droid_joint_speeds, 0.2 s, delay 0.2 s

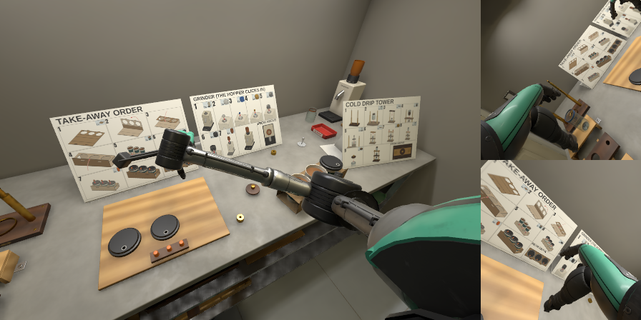R joints 55 26 -57 104 4 -88 61, 586 -85 205, 31 -13 -94, 94 -13 32, 96, tips 15 -10 124, 24 103 125, 6 103 125, -10 40 66, -21 39 60. L joints -22 39 44 130 69 -57 -25, 422 403 245, 47 3 -88, -83 35 -43, 96, tips 15 10 124, 21 -104 125, 4 -104 125, -12 -105 122, -28 -102 104. Torso joints 289. Base. Head -26 36. Camera 113 -39 574, 68 -36 -64, -44 -90 4

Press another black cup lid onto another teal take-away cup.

[-0.15, -0.51, -0.13, -0.46, -0.07, -0.37, 0.59, 0.00, 0.000, 0.000, 0.000, 0.000, 0.000, 0.000, 0.000, 0.000, 0.000, 0.000, 0.000, 0.000, 0.000, 0.000, 0.000, 0.00, 0.00, 0.00, 0.00, 0.00, 0.00, 0.00, 0.00, 0.000, 0.000, 0.000, 0.000, 0.000, 0.000, 0.000, 0.000, 0.000, 0.000, 0.000, 0.000, 0.000, 0.000, 0.000, -0.001, 0.000, 0.000, 0.00, 0.00, 0.00]
